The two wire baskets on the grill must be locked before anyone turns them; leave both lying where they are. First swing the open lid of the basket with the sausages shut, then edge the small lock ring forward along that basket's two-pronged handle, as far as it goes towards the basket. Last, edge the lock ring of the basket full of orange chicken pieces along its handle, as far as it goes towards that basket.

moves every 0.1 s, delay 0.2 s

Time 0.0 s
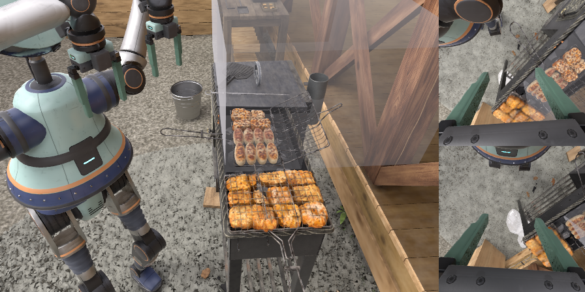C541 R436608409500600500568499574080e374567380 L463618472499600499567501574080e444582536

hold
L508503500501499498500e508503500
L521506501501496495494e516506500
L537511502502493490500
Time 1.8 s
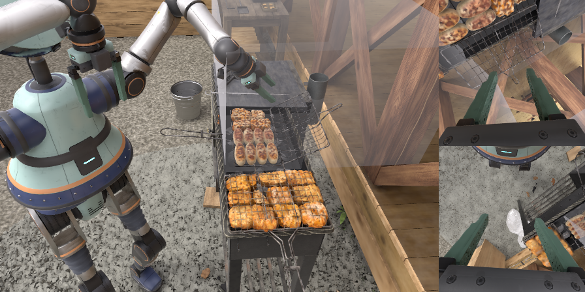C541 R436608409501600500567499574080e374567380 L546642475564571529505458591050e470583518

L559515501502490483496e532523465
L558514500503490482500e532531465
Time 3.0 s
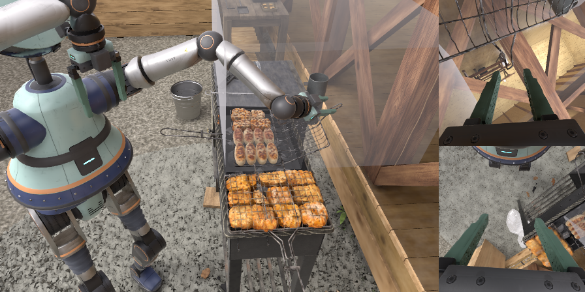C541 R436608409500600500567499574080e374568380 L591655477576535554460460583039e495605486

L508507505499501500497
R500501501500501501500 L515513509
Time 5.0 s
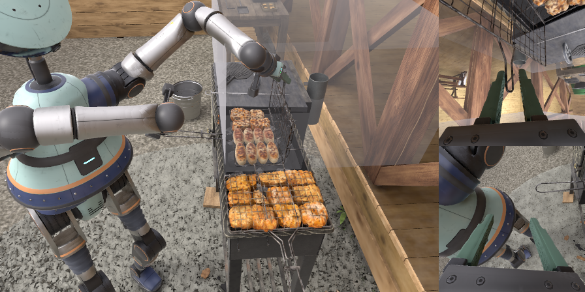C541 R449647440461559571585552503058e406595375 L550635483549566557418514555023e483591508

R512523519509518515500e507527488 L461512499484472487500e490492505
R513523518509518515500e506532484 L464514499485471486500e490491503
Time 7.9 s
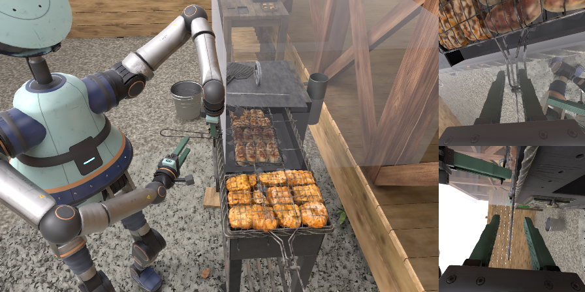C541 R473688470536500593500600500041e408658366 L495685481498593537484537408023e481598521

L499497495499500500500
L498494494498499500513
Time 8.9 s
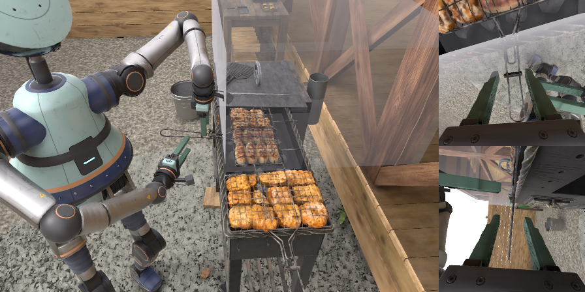C541 R473688470536500593500600500041e409657366 L486681480500599515486515402045e471608540

L488501504492498500500
hold
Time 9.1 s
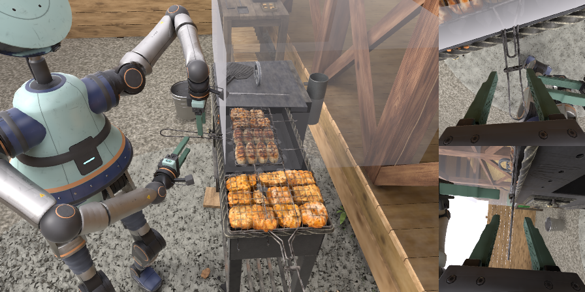C541 R473688470535500594500600500041e409657366 L483681481500600507486507401050e463604543

L500500500499500500500
hold
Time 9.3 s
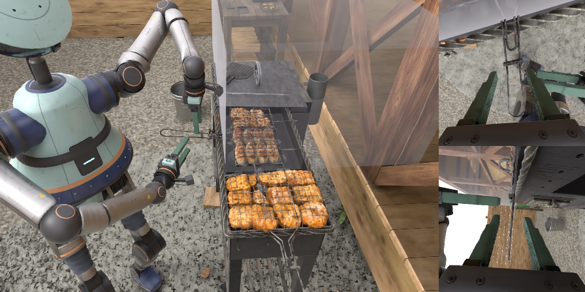C541 R472688470536500593500600500041e409657366 L480681482500600500488500401050e456602546

hold
R493500507500496500496 L498503500501501502500
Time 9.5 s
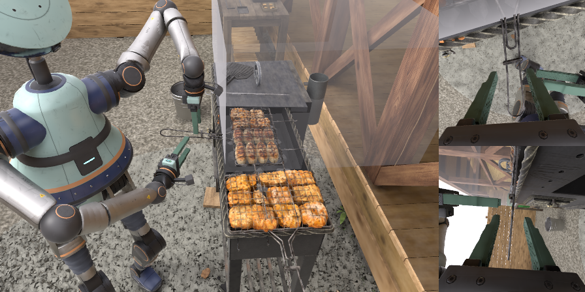C541 R473688470536500593500600500041e409657366 L480681482500600500488500401050e455601547

R486501514500492500492 L497507498501501503496
R480501519500489500500 L497510497501501504500
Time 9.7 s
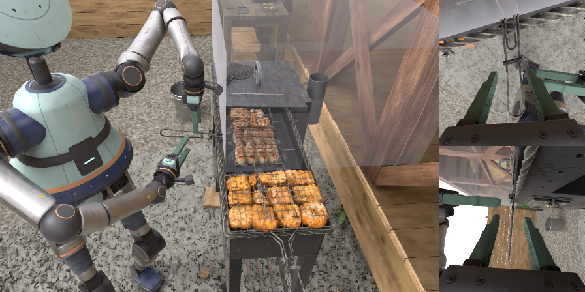C541 R473688470536500593500600500041e409657366 L480681482500600499488499401050e455601547

R479501521500488500493 L498510498500501504500
R483501525500489500500 L499510498500500503500
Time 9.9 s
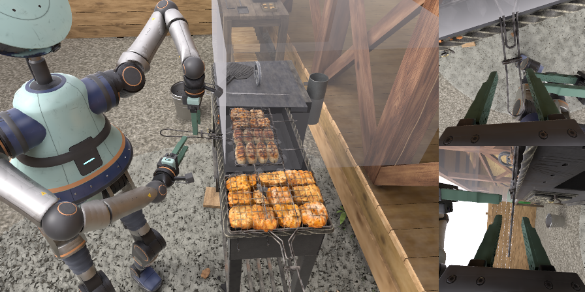C541 R471688472532500595500600500034e410656368 L479682482498600500487500401049e457602546

R488500528500492500494 L499510499500500501497
R495500525500496500500e505505519 L499509500
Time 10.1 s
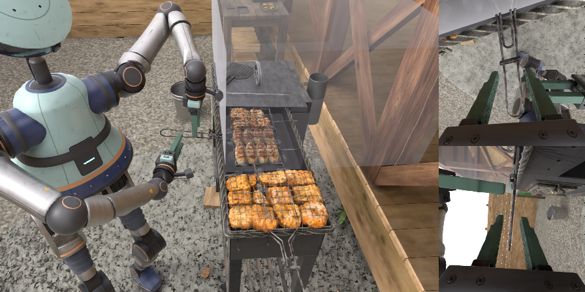C541 R465689478521500598500600500026e412655371 L479684481494600501486500401046e459603545

R499500521500498500480e502508515 L500508500500500500491
R501500513e501507510
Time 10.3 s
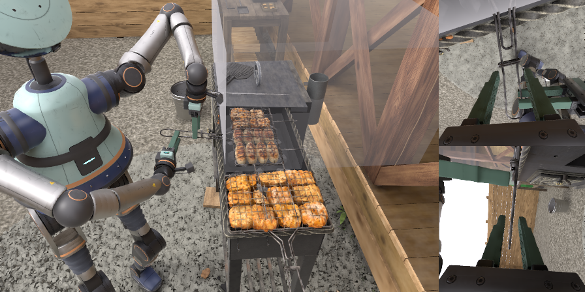C541 R463689484515500599500600500020e414654375 L478687481493600501486500401043e461604545

L502502499
L502500499
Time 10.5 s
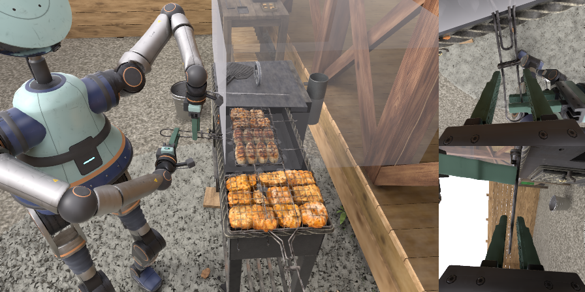C541 R462688488513500599500600500011e415656379 L478688481493600501486500401035e461604545

R501500500500501500500
hold
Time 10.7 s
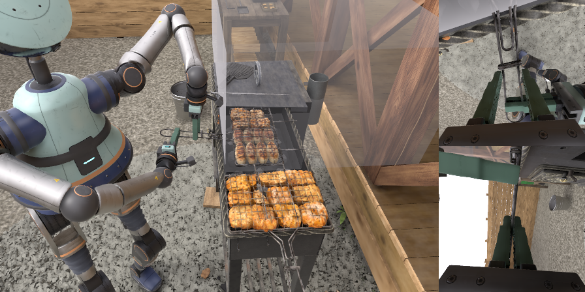C541 R462689489513500599500600500004e415657380 L478689481493600501486500401034e462605545

hold
R500500500 L507500498
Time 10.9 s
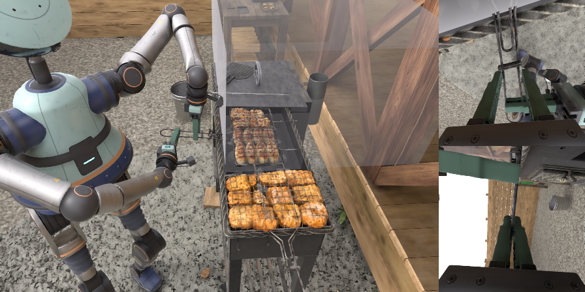C541 R462689489513500599500600500004e415657380 L479689481493600501486500401034e462605545

R499500500 L514500498
R498500500 L518500497
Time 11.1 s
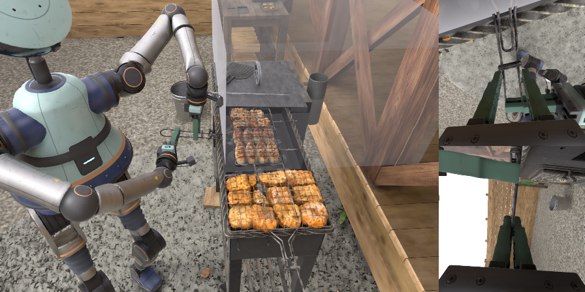C541 R462689489513500599500600500004e415657380 L479689481493600501486500401034e462605545

R496500501 L522499497
L522499497500501499500
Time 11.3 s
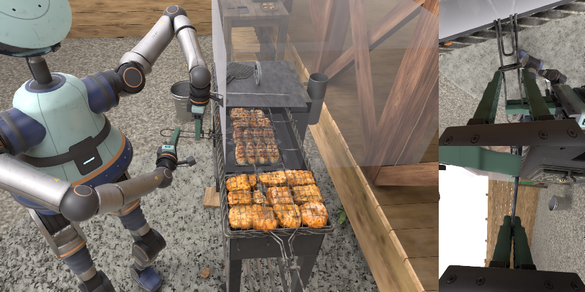C541 R463689489513500599500600500004e415657380 L480689480492600501487500401034e463606544

L522499497
L521499497
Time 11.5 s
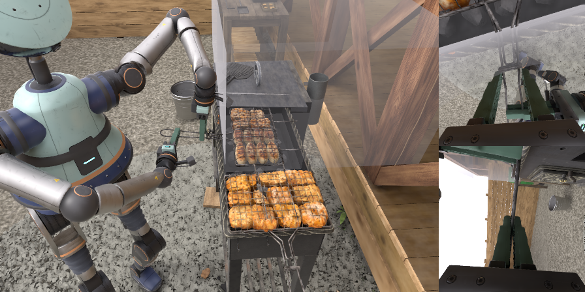C541 R463689489513500599500600500004e415657380 L485689480492600501487500401034e465608544

L521499497
L521499497
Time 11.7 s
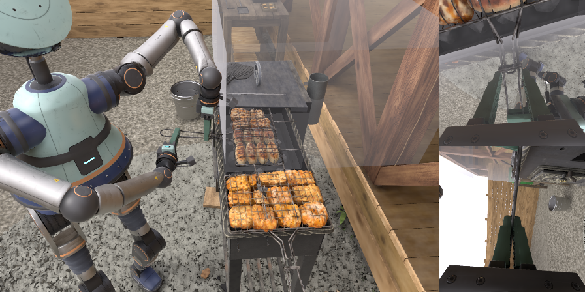C541 R463689489514500599500600500004e415657380 L488689479492600501487500401034e468610543

L518499498
L512499498
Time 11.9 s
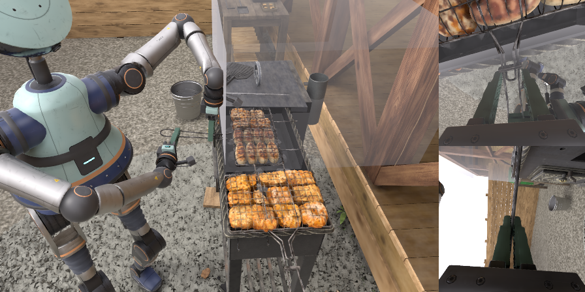C541 R463689489514500599500600500004e415657380 L493689479492600501487500401034e470612542

R496500501 L509499499
hold
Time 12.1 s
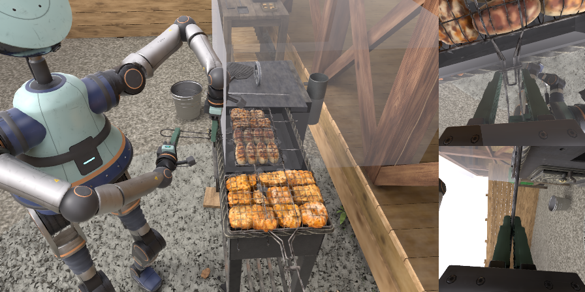C541 R463689489514500599500600500004e415657380 L495689478491600501487500401034e471614542

hold
R496500501 L502499500499501498511
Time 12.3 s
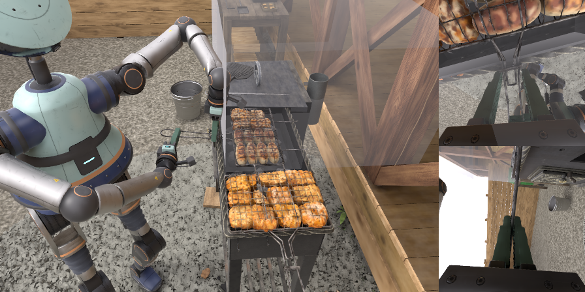C541 R463689489514500599500600500004e415657380 L495689478491600501487500401034e472615542

R497500501500500500518 L498497501499501498514
R498500501 L496485501
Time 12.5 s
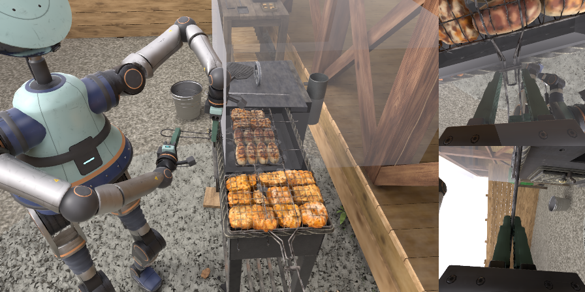C541 R463689489514500599500600500004e415657380 L495689478491600501487500401034e472615542

R499500500500500500517 L496473498500501499506
R500500498 L502469489497507497500
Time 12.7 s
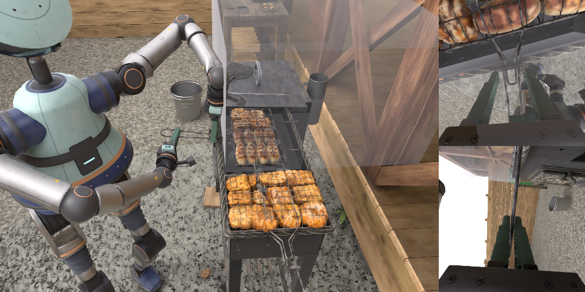C541 R462689489514500599500600500011e415657380 L494688478492600501486500401047e471613542

R500500494 L508472478493513496500
R499500486 L513481468491518495500e520530494
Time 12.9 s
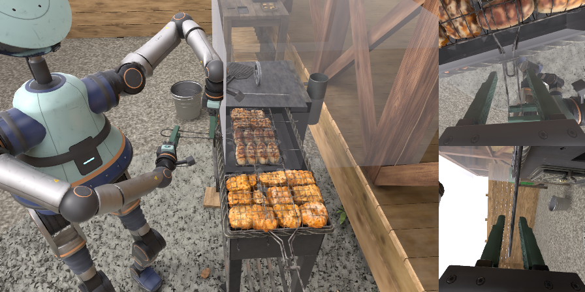C541 R462689489514500599500600500024e415657379 L494681478494600500485499401050e469612543

R498500478 L516491462490521494500e529551488
R498500472500501501500 L517495461489521493500e532568479
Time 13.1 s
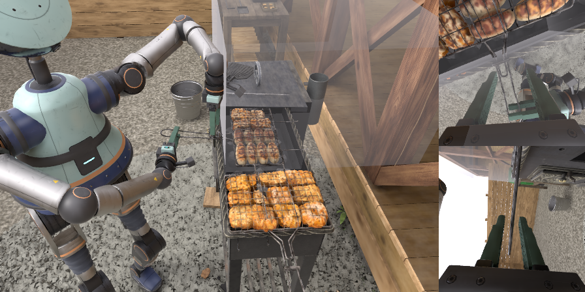C541 R462688488514500599500600500024e415657379 L496675472497600494473494404050e470614542

R499499467499502501500 L516495461489521493500e529568470
R503498467498504501500 L517494458490520492500e525552464
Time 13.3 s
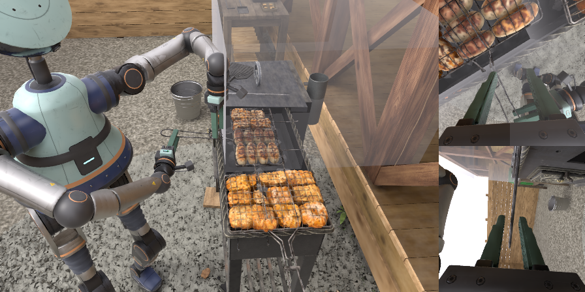C541 R462689482514500599500600500024e414656375 L500674463501599486458488410050e477624540

R510498469497509503500 L519493452492519491500e524533460
R517497471495513504495 L521492446493517489500e524518454
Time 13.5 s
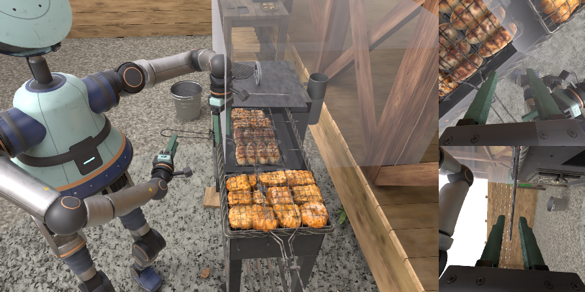C541 R461688477516501599499600499024e411654369 L502672457503598480447484417050e483639534

R520496474493515505500 L522490442495514488500e523506452
R522495477493516505494 L522490440497512487500e521502448
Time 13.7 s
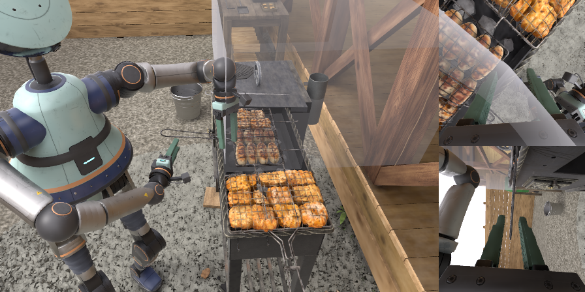C541 R464688468524505597496600496024e409653364 L507670444507596471432483429050e488647525

R521496478493516504500 L522490440497510487500
R522496476493516504496 L523492439497510487500
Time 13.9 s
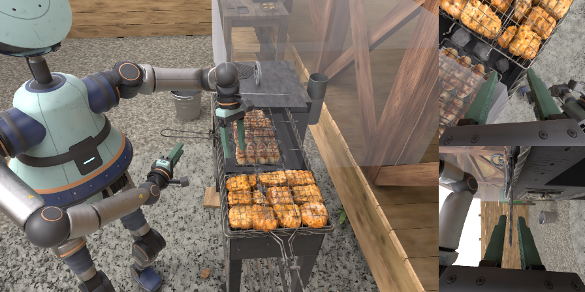C541 R469687463535511593492599491016e406650359 L512668431512594468424488437050e493649514

R521496476493516505500 L523494440497510487500
R521496477494517505500 L523497440497509487500
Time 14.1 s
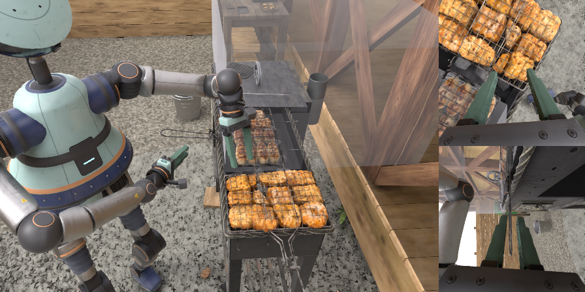C541 R473686458546517587488598487012e404650355 L516665418519592465418495443050e497649502

R521496476494517505500 L523501440497509487500
R521496475493516505496 L523505440497510487500
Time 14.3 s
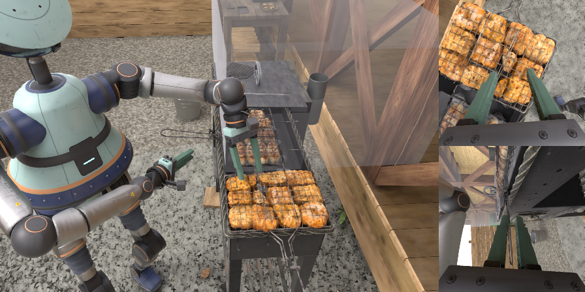C541 R477685454553522582483597485012e402650353 L520664408523590462414500448050e499649491

R521496476493516505500 L523509441497510487500
R520496476493517505500 L524514441497510487500
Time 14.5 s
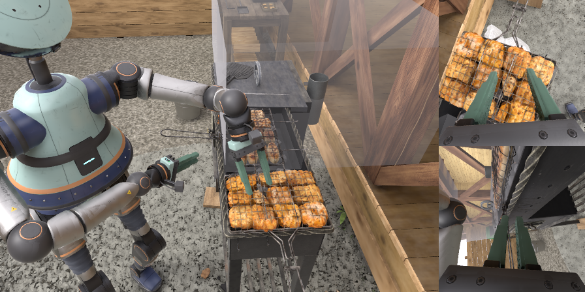C541 R483684447564529571476595482008e400652351 L525664391530586458411509456050e499648481

R520497475493516505500e501506504 L523519443496510487500
R519496476493515504494e504502505 L523522444496510487500
